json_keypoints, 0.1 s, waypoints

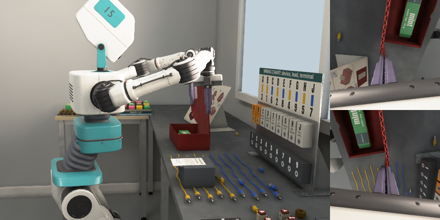R 523 -161 194, 5 -6 -100, 86 -50 7, 2. L 587 139 194, 7 3 -100, -99 -10 -7, 2. Base. Camera -187 -1462 444, 35 92 -16, 94 -35 1
{"right": {"points": [517.2, -154.4, 314.0, 513.3, -155.7, 193.5, 532.2, -166.7, 195.0]}, "left": {"points": [579.0, 135.3, 313.8, 576.3, 137.7, 193.3, 598.1, 139.8, 194.9]}, "base": [0.0, 0.0, 0.000]}

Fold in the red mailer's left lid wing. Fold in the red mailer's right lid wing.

{"right": {"points": [511.0, -148.7, 310.5, 510.6, -147.4, 190.1, 525.9, -160.2, 191.6]}, "left": {"points": [572.0, 130.0, 310.4, 570.6, 129.8, 190.0, 589.8, 134.9, 191.4]}}
